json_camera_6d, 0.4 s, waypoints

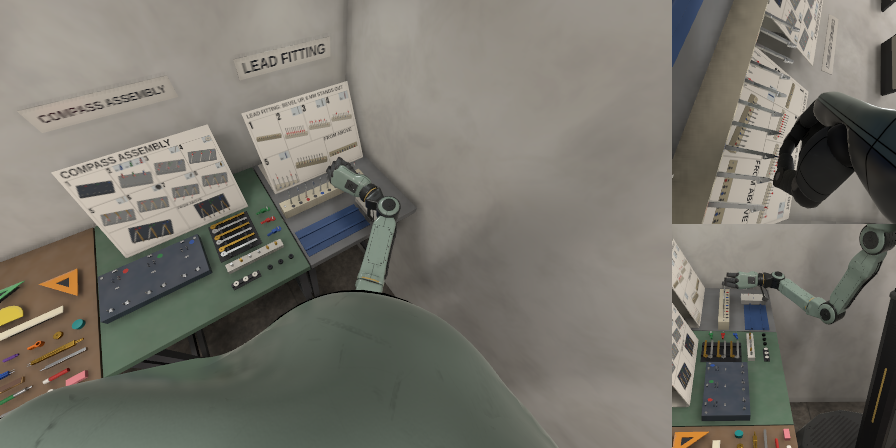R 18 -214 882, -9 -72 69, -95 -15 -28, 0, tips 21 49 129, 25 62 130, 8 53 80, -14 50 71. Base. Head 14 56. Camera 1531, 0 -56 -83
{"arm": {"position": [0.018, -0.214, 0.882], "rotation": [-0.309, 0.674, 0.671, -0.947, -0.153, -0.281], "gripper": 0.000, "thumb": [0.021, 0.049, 0.129], "index": [0.025, 0.062, 0.130], "middle": [0.008, 0.053, 0.080], "ring": [-0.014, 0.050, 0.071]}, "base": [0.000, 0.000, 0.000], "head": [0.250, 0.980]}

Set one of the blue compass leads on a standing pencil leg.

{"arm": {"position": [0.018, -0.212, 0.883], "rotation": [-0.309, 0.674, 0.671, -0.947, -0.153, -0.282], "gripper": 0.000, "thumb": [0.022, 0.051, 0.128], "index": [0.025, 0.061, 0.129], "middle": [0.008, 0.053, 0.081], "ring": [-0.014, 0.050, 0.072]}, "base": [0.000, 0.000, 0.000], "head": [0.250, 0.980]}
